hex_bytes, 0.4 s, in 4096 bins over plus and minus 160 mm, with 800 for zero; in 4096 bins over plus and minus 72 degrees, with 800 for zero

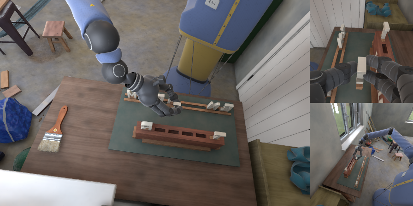R 126 549 274, 80 59 -10, -12 0 -99, 9, tips 0 -16 176, 15 15 177, -15 14 178. Base. Camera 736, 8 89 45, 100 -8 0

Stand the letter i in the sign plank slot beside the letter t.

A90ABBB7E800800800FFF800800800800800800800800800800800800
